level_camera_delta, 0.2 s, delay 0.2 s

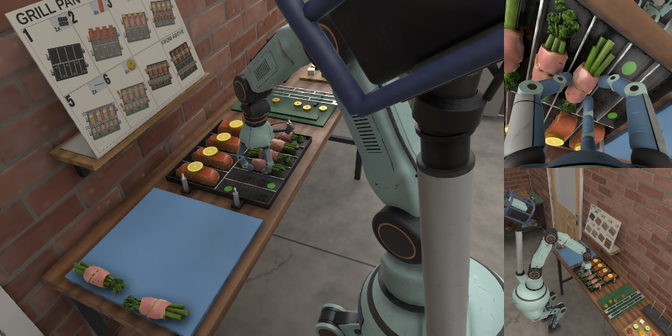R -44 661 845, -2 100 2, -46 1 -89, 41, tips 0 -35 147, 21 13 146, -22 13 147. Base. Camera 692, -6 62 78, 100 10 0

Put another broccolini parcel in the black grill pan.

R500501500500500500518t500498499i514507500m491504500 B500500500
